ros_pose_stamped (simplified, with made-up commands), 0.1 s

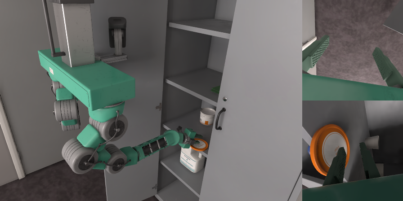R 599 -261 45, 92 -15 -37, 37 -6 93, 32. L 119 533 53, 0 0 -100, 0 -100 0, 104. Base. Camera -342 -902 864, 57 68 -46, 78 -63 3
right_pose: {position: {x: 0.5987, y: -0.2610, z: 0.0450}, orientation: {x: 0.633, y: 0.535, z: 0.363, w: 0.425}}
right_gripper: {position: 0.0316}
left_pose: {position: {x: 0.1193, y: 0.5325, z: 0.0531}, orientation: {x: -1.000, y: 0.000, z: 0.000, w: 0.000}}
left_gripper: {position: 0.1040}
base: {forward: 0.0000, left: 0.0000, turn_left: 0.000}

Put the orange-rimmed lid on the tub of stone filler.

right_pose: {position: {x: 0.5946, y: -0.2610, z: 0.0448}, orientation: {x: 0.630, y: 0.532, z: 0.366, w: 0.432}}
left_pose: {position: {x: 0.1196, y: 0.5325, z: 0.0530}, orientation: {x: -1.000, y: 0.000, z: 0.000, w: 0.000}}
